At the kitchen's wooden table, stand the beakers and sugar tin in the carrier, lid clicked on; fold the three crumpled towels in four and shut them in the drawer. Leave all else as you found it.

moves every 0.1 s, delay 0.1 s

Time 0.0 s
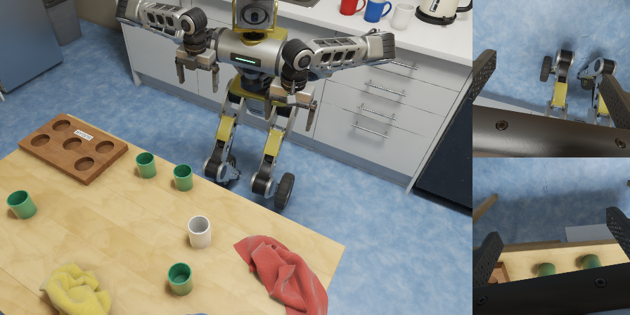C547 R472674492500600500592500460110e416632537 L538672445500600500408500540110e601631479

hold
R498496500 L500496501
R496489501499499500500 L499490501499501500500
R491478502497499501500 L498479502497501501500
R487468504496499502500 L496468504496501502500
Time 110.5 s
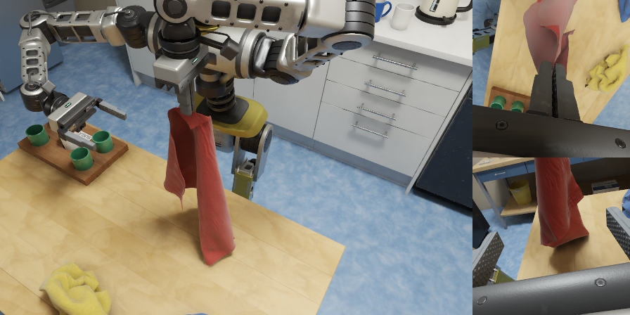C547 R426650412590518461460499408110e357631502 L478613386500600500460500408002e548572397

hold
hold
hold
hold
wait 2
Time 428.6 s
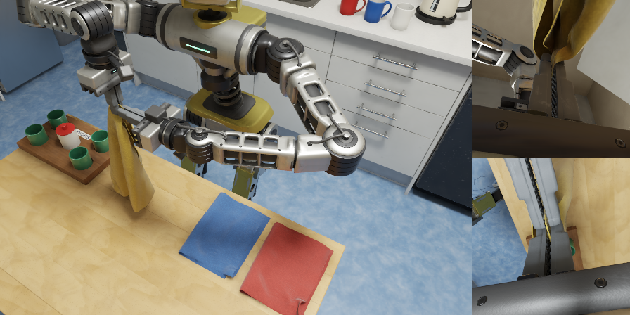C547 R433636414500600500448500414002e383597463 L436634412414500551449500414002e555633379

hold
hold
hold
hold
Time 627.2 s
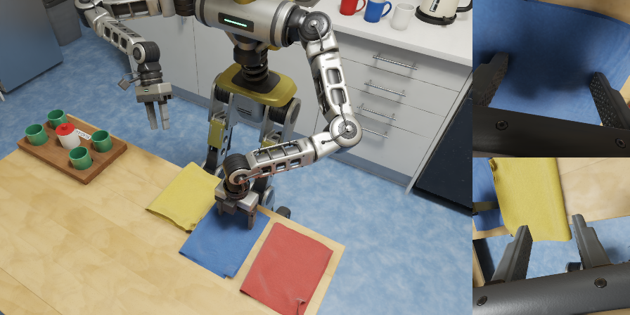C547 R446682450514584448422542547044e388629530 L502723398500600500586500449087e570660422

L507503507
L507504508
L507504508
L507504508
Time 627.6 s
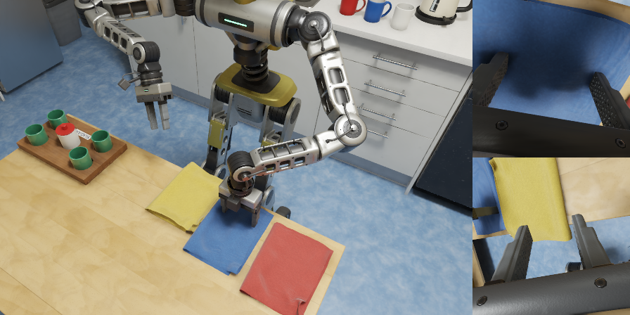C547 R446682450514584448422542547044e388629530 L505723400500600499586500449087e574660422

L508504508
L508504508
L508504508
L508504508
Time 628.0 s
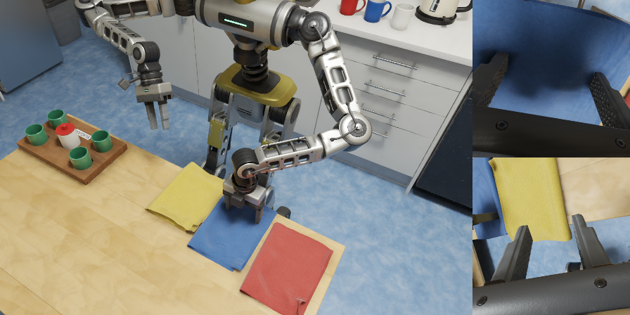C547 R446682450514584448422542547044e388629530 L508723403500600499586500449087e578660423

L507504508
L507504508
L506504507
L505504506
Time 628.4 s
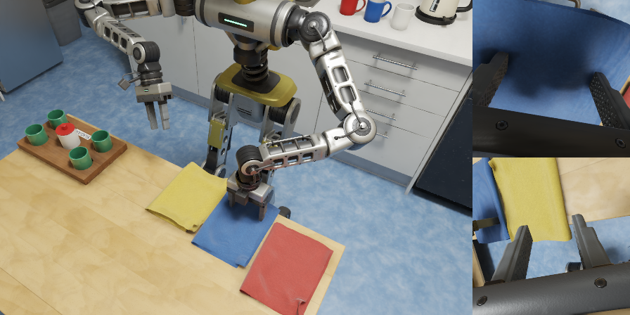C547 R446682450514584448422542547044e388629530 L510723405500600499586500449087e580660424

hold
L502504503
hold
hold
L500500500500500500500
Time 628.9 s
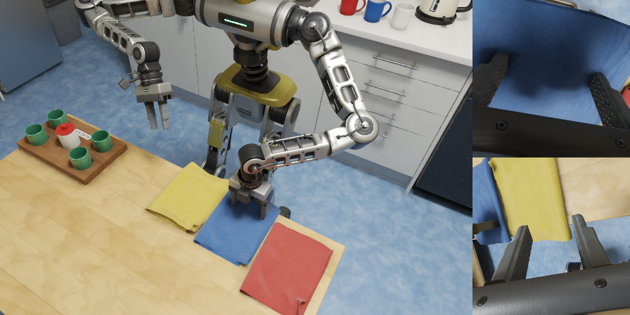C547 R446682450514584448422542547044e388629530 L511723406500600499586500449087e581659424

L501496500501500500500
L502491501
L504485498
L506482494501500500492
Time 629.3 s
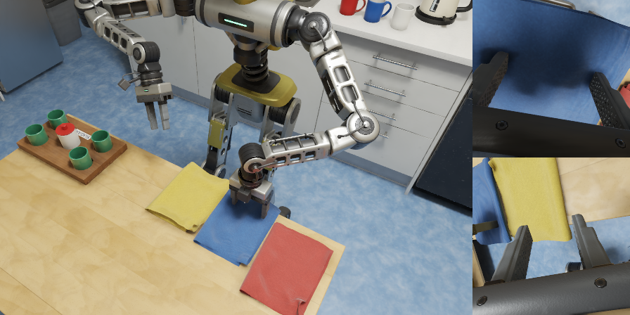C547 R446682450514584448422542547044e388629530 L512720406500600500586500449087e582658424

L510483489
L515485485
L519489480
L522492477
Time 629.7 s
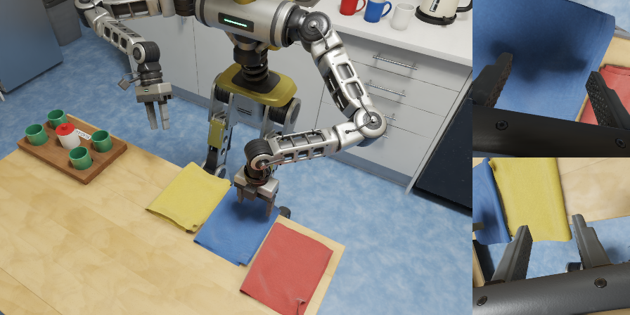C547 R446682450514584448422542547044e388629530 L517713401500600501586500449079e586653423

L523494476
L524496476
L524498476
L523500476
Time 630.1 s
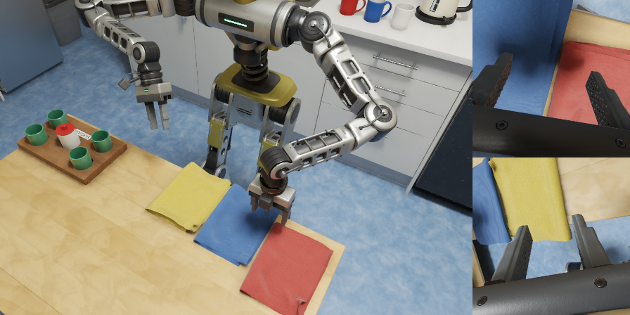C547 R446682450514584448422542547044e388629530 L527711390500600501586500449079e591650424

L521504477
L519508478
L517512481
L514514484
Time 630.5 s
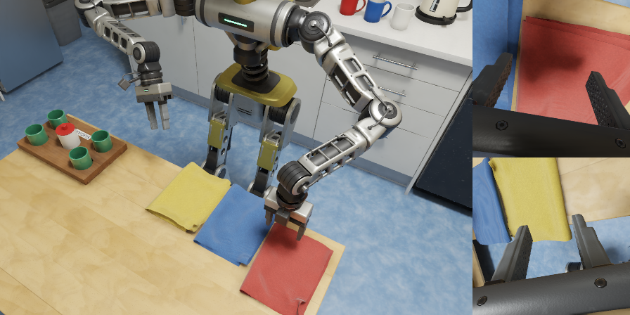C547 R446682450514584448422542547044e388629530 L535712381500600501586501449079e592649424

L510513488
L507510492
L503506496
L501502498
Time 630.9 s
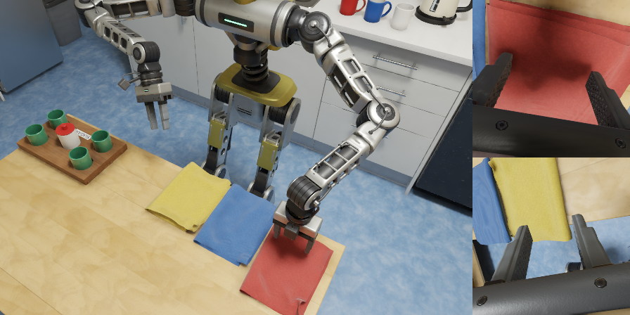C547 R446682450514584448422542547044e388629530 L540718375500600501586501449079e591650424

hold
hold
hold
L500502500
L500504500
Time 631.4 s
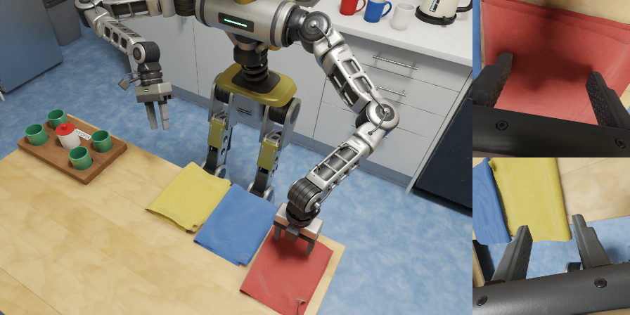C547 R446682450514584448422542547044e388629530 L540718375500600501586500449079e591650424

L500505501
L500504500
L500504500
L500505500
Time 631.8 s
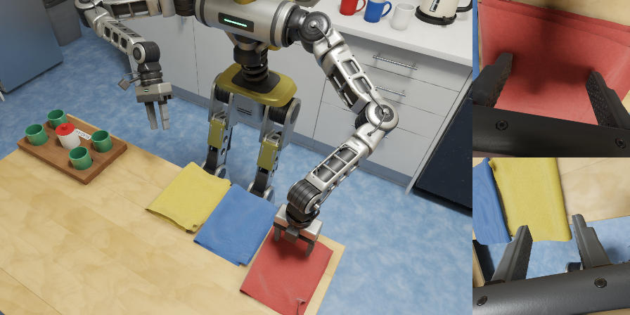C547 R446682450514584448422542547044e388629530 L540720375500600501586500449079e590651424

L500505500
L500505500
L500504500
L500504500
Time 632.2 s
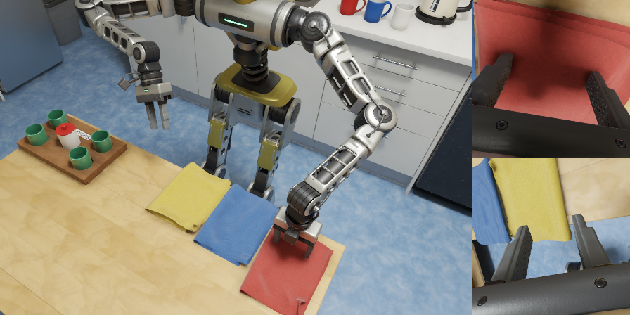C547 R446682450514584448422542547044e388629530 L540722375500600501586500449079e590652424

L500505500
L500505500
L500500500
hold
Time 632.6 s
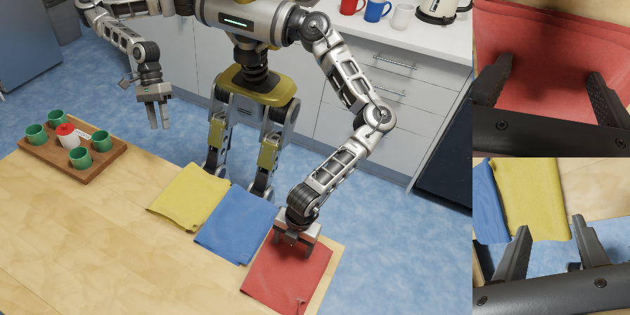C547 R446682450514584448422542547044e388629530 L540723375500600501586500449079e590652424

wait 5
L500501500
L500502500
L500503500
L500504500
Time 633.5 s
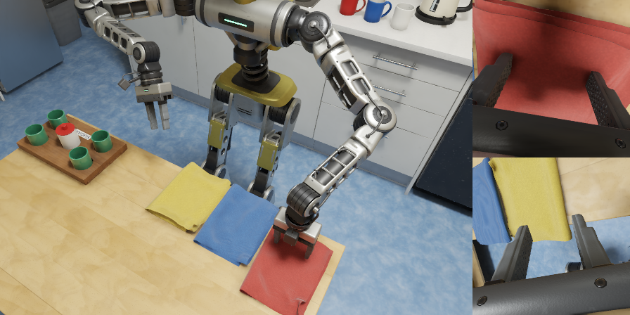C547 R446682450514584448422542547044e388629530 L540723375500600501586500449079e590652424

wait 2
L500504501
L501505501
L501504502
L503504505
L504505507
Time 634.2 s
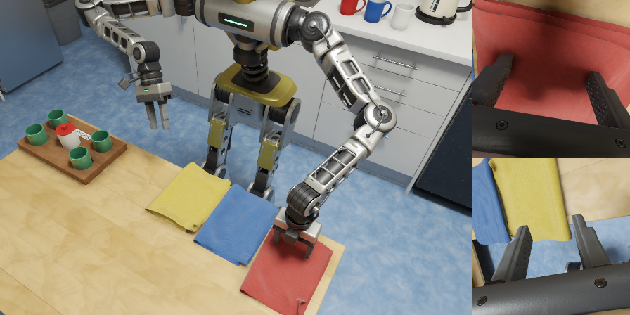C547 R446682450514584448422542547044e388629530 L540723375500600500586500449079e590652425

L506504509
L507504510
L507504510
L507504510
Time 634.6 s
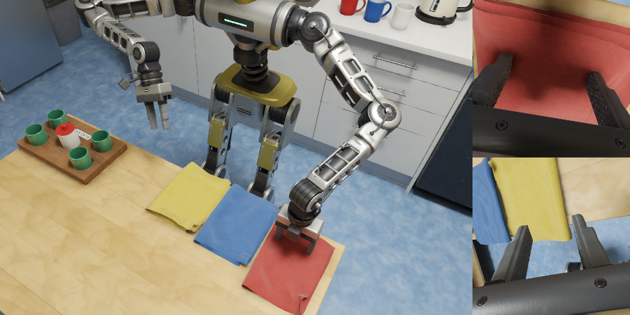C547 R446682450514584448422542547044e388629530 L542723378500600500586500449079e593651426

L507504509
L506504509
L506504510
L507504510
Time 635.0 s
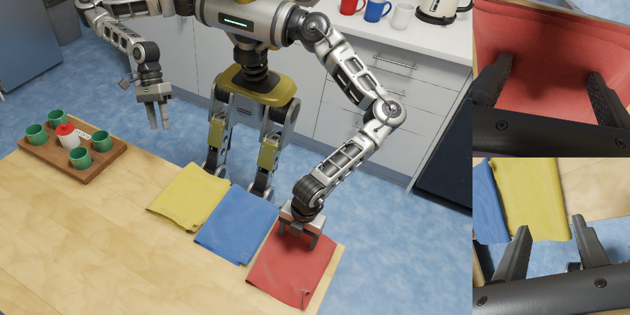C547 R446682450514584448422542547044e388629530 L544723381500600500586500449079e596650428

L507504510
L507504510
L506504510
L506504509
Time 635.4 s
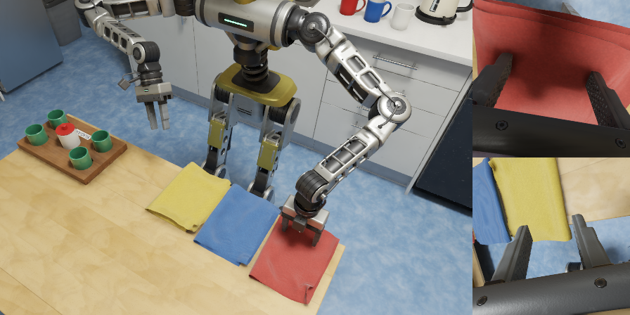C547 R446682450514584448422542547044e388629530 L547723385500600500586500449079e600649429

L506504509
L506504508
L504504506
L503504504
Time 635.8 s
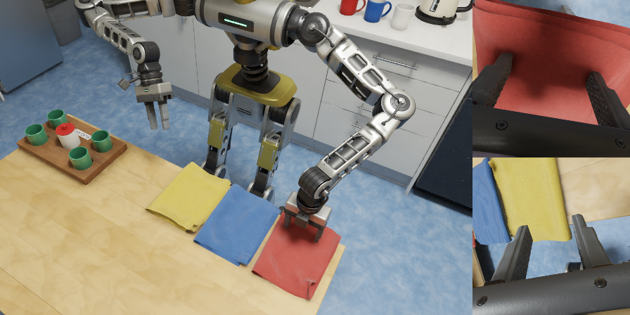C547 R446682450514584448422542547044e388629530 L549723387500600500586500449079e602647431

hold
hold
L502500503501500500490
R499500499500501499500 L502495503501500500490
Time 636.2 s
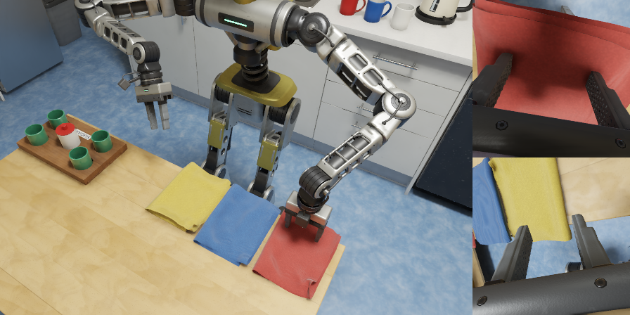C547 R446682450514584448422542547044e388629530 L549723388500600500586500449079e603647431

R497500500500503498500 L501488501501500500490
R496500500500505498500 L499481499500500500490
R495500500500506497500 L497478500500500500469
R494500499500506496500 L494477502500499500500
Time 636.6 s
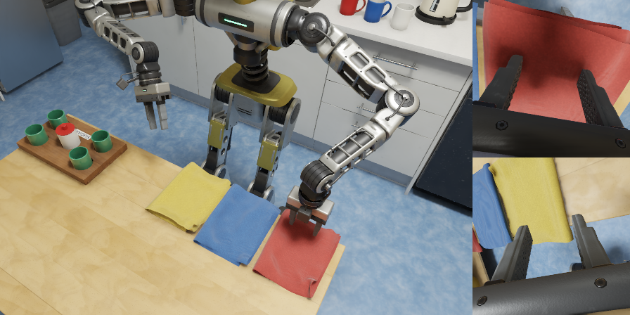C547 R445682450514584447426544551044e387630531 L549717388500600501586500449044e604645431

R493499499500508495500 L489478504499494502500
R492499499500510494500 L483480506497489504500
R491500499500510494500 L477483507496486505500
R490500499500510494500 L474486508496484506500
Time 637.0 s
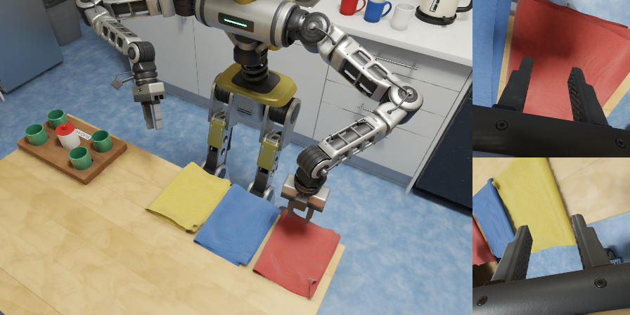C547 R441682450513582445439551561044e387631535 L542707391495600496592503461038e605642431

R490500499500510494500 L472488508496484506500
R491499499500510493500 L472488509496484506500
R492499499500510493500 L472488509496484506500
R491500500500511494500 L472488509496485506500
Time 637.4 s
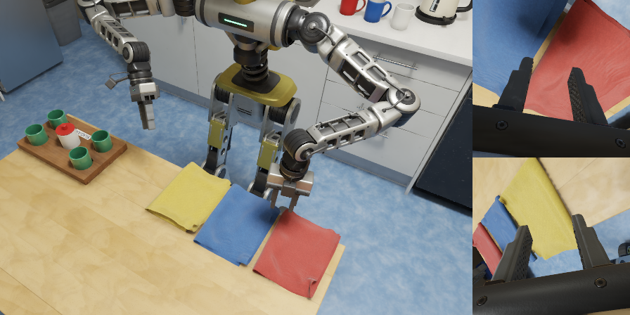C547 R437682449513581443452556568044e387631538 L531702394489599489598509482038e603644430

R491500499500511494500 L472488508496485506500
R491500499500510494500 L472488508495484506500
R490500499500510494500 L472489509495484505500
R490499499500510494500 L472489509496484506500
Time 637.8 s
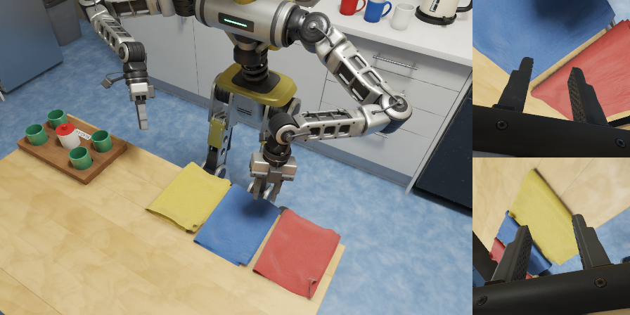C547 R433682449511580441469559574044e387632541 L519696398484596479598518504038e599647428

R491499499500510494500 L471490509497485507500
R491500500500511494500e500497505 L471492510498486508500
R490500500500511494500 L469495511499487511500
R490499499500510493500 L468497511499488513500
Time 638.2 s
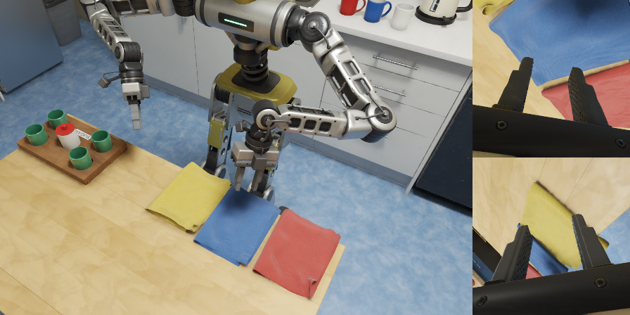C547 R428681449509579439489562578044e387631545 L505692404477593471591532527038e588654425

R491500499500510493500 L467498512500489513500
R491500499500510494500 L467499512500490513500
R491500499500510494500 L467499512500489514500
R491500499500510494500 L467498511500489514500
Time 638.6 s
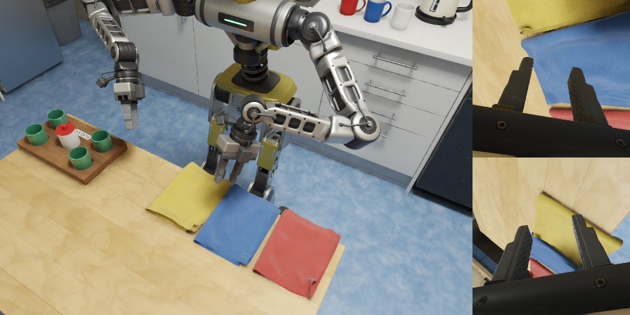C547 R425681449507578438505562578044e387632546 L492692408465588466579546540038e582660425

R490500500500510494500 L467498511500489513500
R490499500500510494500 L467499511500489513500
R491499499500510494500 L469498511500490513500
R491500499500510494500 L471498510500490513500
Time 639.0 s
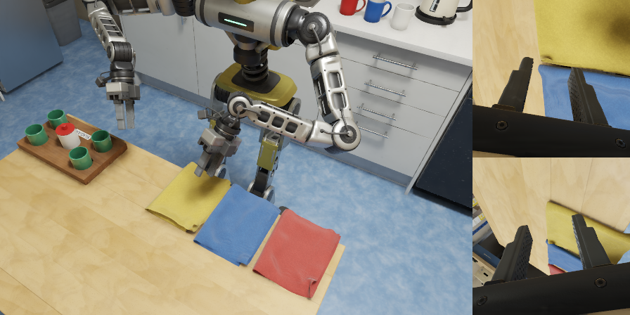C547 R420681449505577437525561575044e387632549 L476691414453579459558562553038e570670428

R492500499500509495500 L474498509500491512500
R493500500500508496500 L477499508500492510500
R495500500500506496500 L481499506500494508500
R496500500500504497500 L485499505500495506500
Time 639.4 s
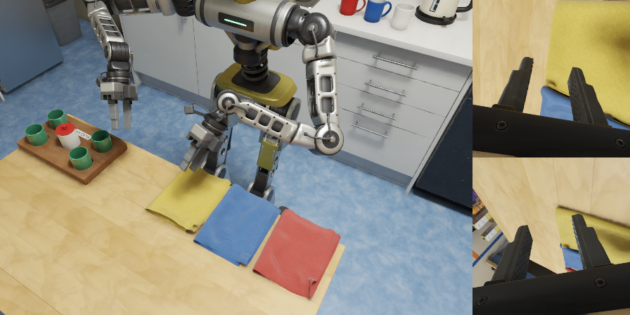C547 R417681449502577436537559572044e388632550 L467690417448572454542569559038e563675432

R497500500501503498500 L490499503500497504500
R498500500 L493499502499498502500
R499500499500501500500
R500500500 L499500501
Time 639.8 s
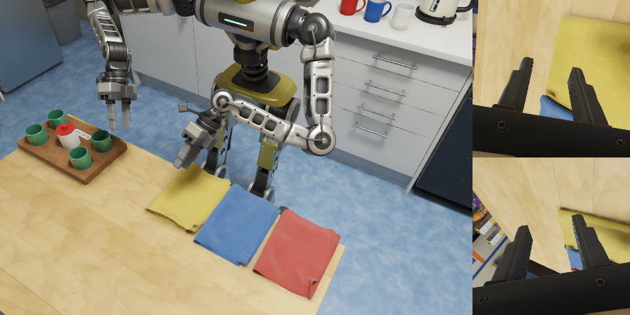C547 R416681448502577436542557571044e388632550 L462690419446569451536571561038e559678434

hold
hold
hold
B499500495
B498500487
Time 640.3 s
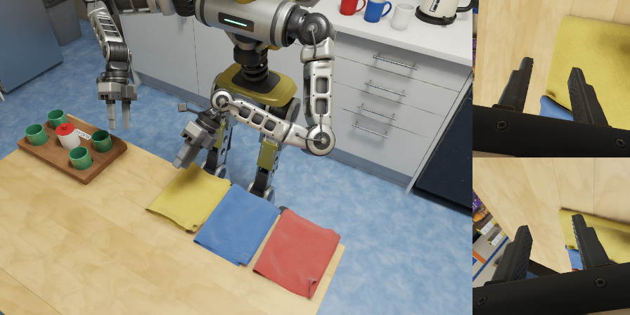C547 R416681448502577436542557570044e388632550 L462690419446569451536571561038e559678434

B497500477
L499500501 B496500467
R499500500 B494500458
R499500501 B493500451
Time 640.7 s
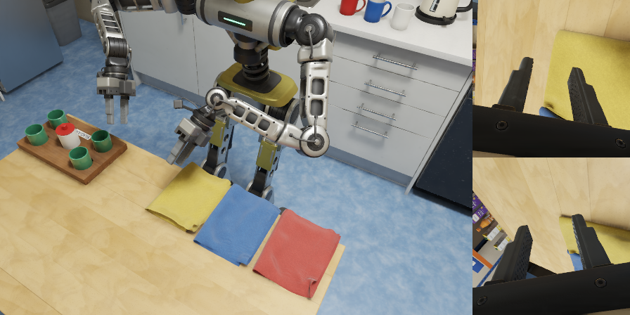C547 R411681458496577437548557567044e392632564 L455690425442569456541571557038e550678432

B492501444
B491501437
L500500500 B490501431
B490500427
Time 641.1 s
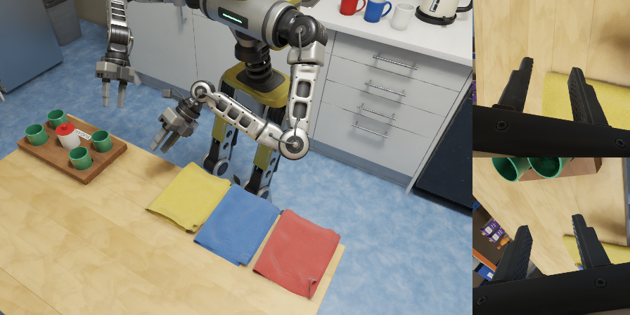C547 R404681477487577438557557559044e400632583 L442690438436569465549571551038e539678430

R500500501 B490500424
B489501421
L500500500 B489501420
B489501420
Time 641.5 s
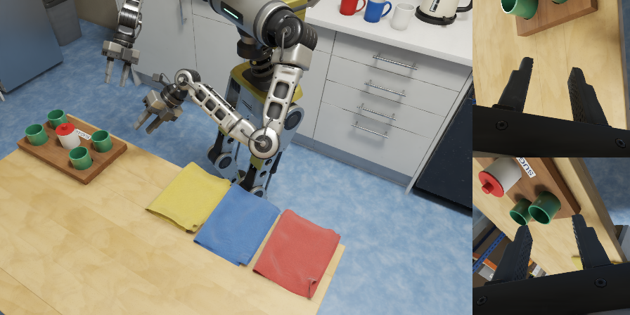C547 R399681508473577442569557544044e420632612 L427690461430569481559571538038e520678431

L500500500501501500500 B489501421
L500500500 B489501424
B490501428
B491500432
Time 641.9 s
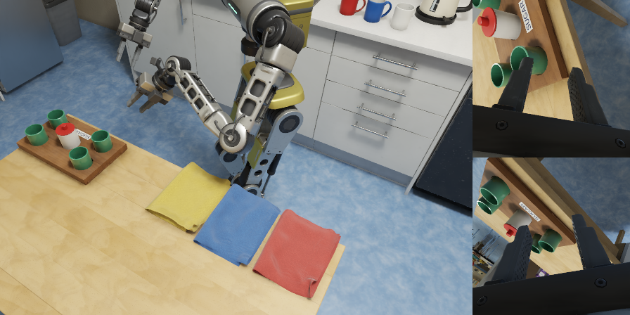C547 R402681540460577451578557526044e447632636 L418690488428569499567571523038e500678436

B491500437
B492500444
B493501452
R499500499 L500500499 B495501460
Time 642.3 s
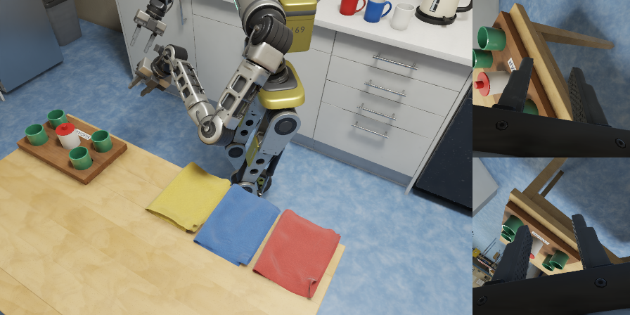C547 R410681565451577459581557511044e472632650 L415690511429569513570571509038e486678444

R499500499 B496500469
B497500478
R500500499 L500500500500499500500 B498500487
L500500498 B497500496
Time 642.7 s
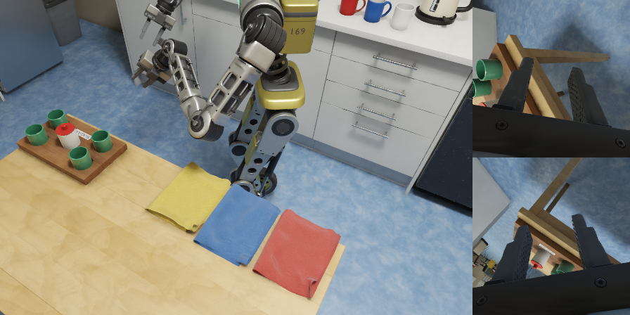C547 R415681577447577464582557502044e485632655 L415690522430569520571571502038e479678449

B488500500
B473500501
B458500500
R502498500 B448500500
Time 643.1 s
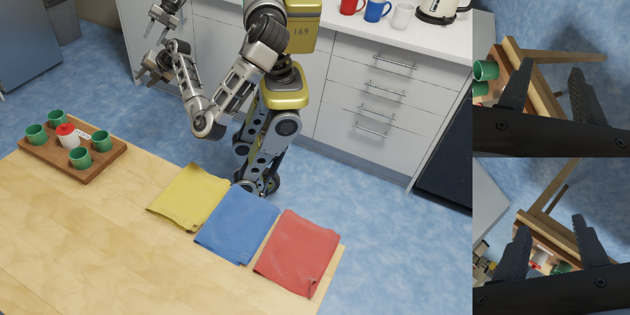C547 R420682578447577465582557502044e492632656 L420690523431569520571570502038e484678449

B444500499
B447500499
B455500500
B467500500
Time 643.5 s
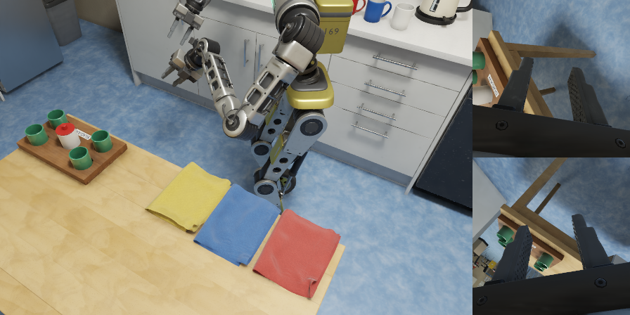C547 R444681578447577465582557502044e515632656 L444689523430569520571571502038e508678450

B482500500
B495500502
B500500509
B499500519
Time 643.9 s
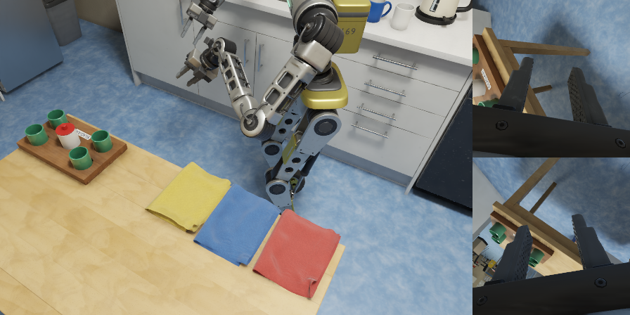C547 R454681578447577465582557502044e523632656 L453690523430569520571571503038e518678450

B496500529
R501499499 B494500537
R500500499 B493500546
L500500499 B492499554
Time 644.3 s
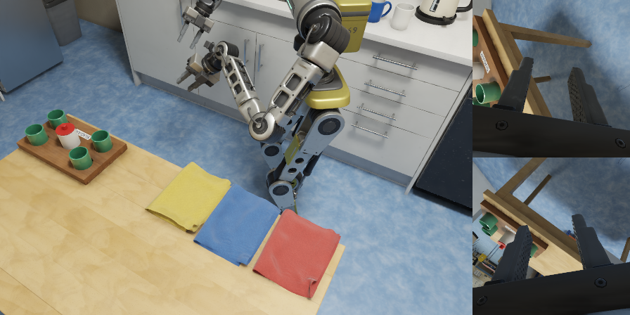C547 R452681567451577460581557510044e512632650 L457690512429569513570571509038e530678445

R500500499 B491499561
B490499567
B490500572
B489500576
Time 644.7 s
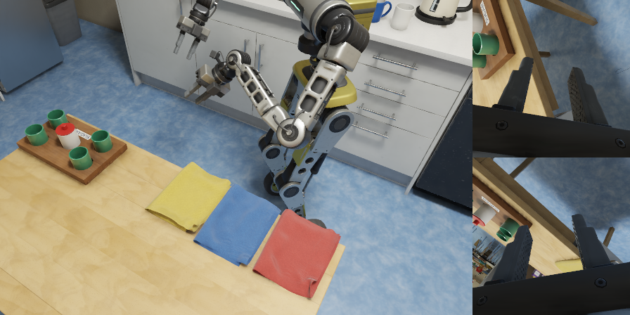C547 R451681547458577452579557523044e499632641 L465690494428569501568571521038e546678440

B489499578
L501500500 B489499580
R500500500 B489499580
B489499579
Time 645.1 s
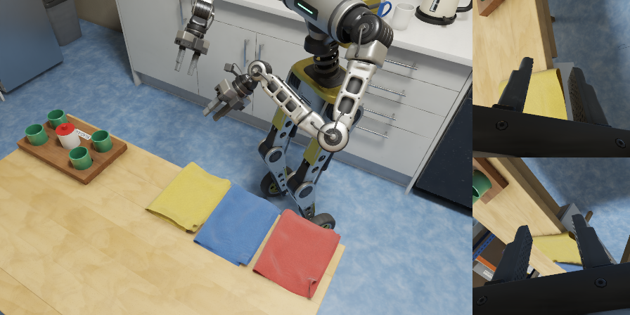C547 R458681516472577443570557543044e476633616 L485690468430569482560571538038e582678438

B489499576
B490499573
B491500568
B491500563
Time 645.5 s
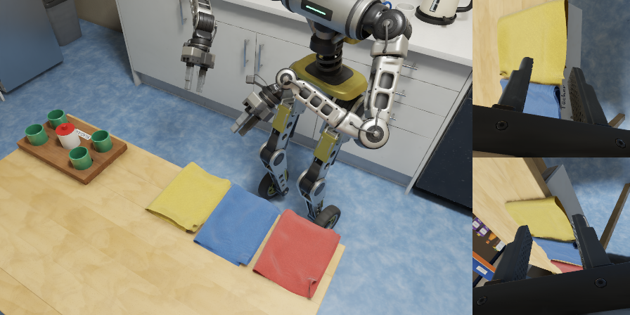C547 R470681491486577438558557558044e465633594 L507690451436569466549571551038e607678444

B492500556
B493499548
R499500501 L499500500 B494499540
B496500531
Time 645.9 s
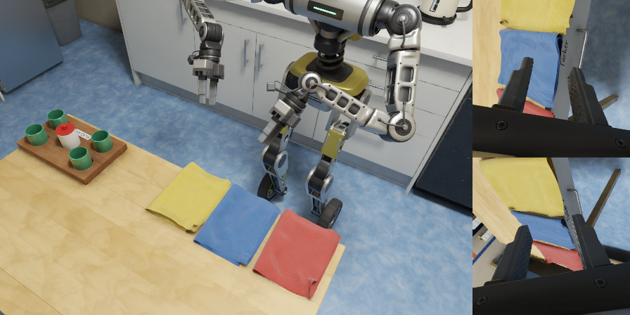C547 R481681476496577437548557567044e460632578 L525690443442569456540571558038e624678451

L499500501 B497500522
L499500500 B498500512
R499500501
hold
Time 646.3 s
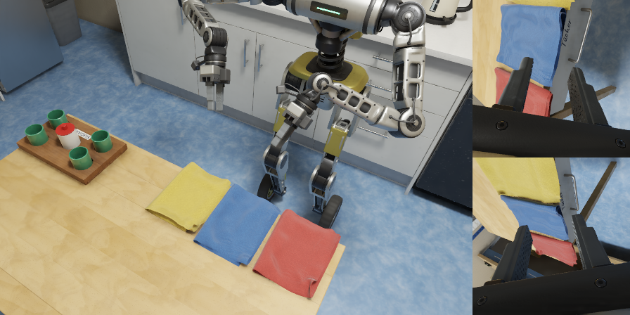C547 R486681471500577436544557569044e459632573 L531690441445569453537571560038e628678454

hold
hold
hold
R500502500 L500502500
R500508500e500508500 L500508500e500508500
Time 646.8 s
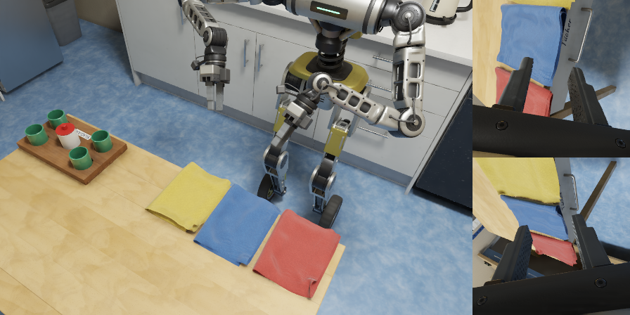C547 R486681471500577436544557569044e460632573 L531690441445569453537571560038e628678454

R500516500e500517500 L500516500e500517500
R500523500e500522500 L500523500e501522500
R500526500e500523500 L500526500e502522501
R500524500e500522500 L500525500e501522501
